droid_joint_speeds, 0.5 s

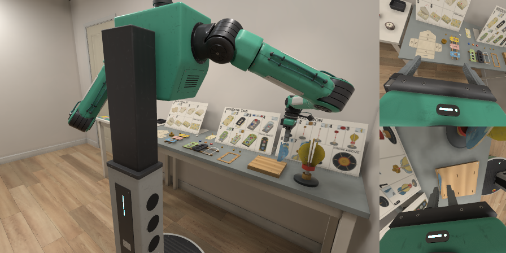R joints 42 57 -56 86 69 -79 -63, 579 -440 171, 1 5 -100, -100 8 0, 21. L joints -29 19 59 121 78 -80 145, 330 560 302, 76 -22 -61, -17 -97 15, 110. Torso joints 854. Base. Camera -557 -529 500, 81 53 -26, 55 -83 2

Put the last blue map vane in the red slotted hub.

[-0.07, -0.17, -0.04, -0.29, -0.09, 0.18, -0.11, 0.81, 0.00, 0.00, 0.00, 0.00, 0.00, 0.00, 0.00, 0.00, 0.000, 0.000, 0.000, 0.000]
